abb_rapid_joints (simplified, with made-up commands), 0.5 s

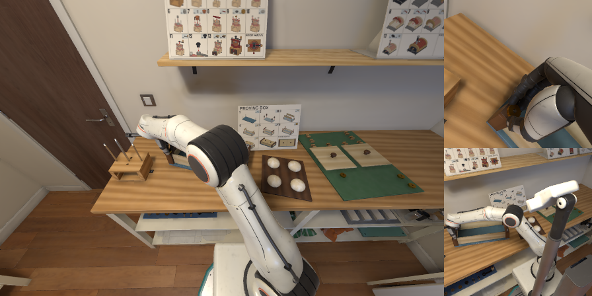R joints -45 35 79 -49 50 53, 637 471 1008, 0 2 -100, 100 2 0, 20, tips 20 45 176, 34 85 178, 8 87 178, -15 61 79, -31 60 72. Torso joints 544. Base. Head 0 44. Camera 24 158 1615, 72 0 -70, 0 -100 0
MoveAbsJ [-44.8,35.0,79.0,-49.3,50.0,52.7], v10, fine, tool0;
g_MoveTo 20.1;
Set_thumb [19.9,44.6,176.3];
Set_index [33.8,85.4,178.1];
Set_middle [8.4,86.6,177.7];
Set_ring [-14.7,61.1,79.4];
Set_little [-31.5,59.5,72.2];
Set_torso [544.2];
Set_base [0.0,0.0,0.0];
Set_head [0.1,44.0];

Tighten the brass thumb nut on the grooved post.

MoveAbsJ [-49.5,51.9,50.6,-66.9,96.4,69.0], v300, fine, tool0;
g_MoveTo 5.5;
Set_thumb [23.3,62.5,171.3];
Set_index [31.9,77.3,175.0];
Set_middle [8.2,78.8,174.7];
Set_ring [-15.1,61.6,79.0];
Set_little [-30.4,59.4,72.7];
Set_base [0.0,0.1,0.0];
